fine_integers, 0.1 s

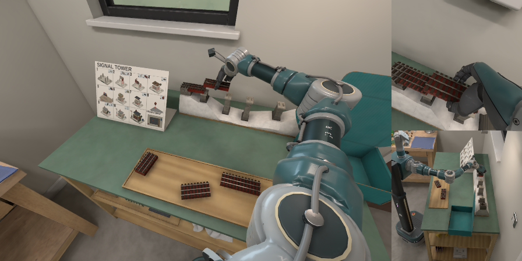R 576 -626 196, 32 13 -94, 51 -86 6, 44, tips 15 16 124, 23 77 125, 6 74 125, -10 42 56, -22 42 51. Base. Head -42 46. Camera 113 -61 609, 52 -46 -72, -67 -74 0
57627,-62572,19590,-29374,-8296,-5465,4448,1524,1605,12406,2325,7691,12492,636,7414,12473,-981,4194,5621,-2159,4170,5105,0,0,0,-7331,8011

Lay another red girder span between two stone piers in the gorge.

57951,-63458,18762,-29575,-8105,-5441,2950,1633,3517,12012,2242,6603,12314,597,6369,12189,-992,4215,5595,-2122,4170,5102,-10,-15,1,-7325,8010
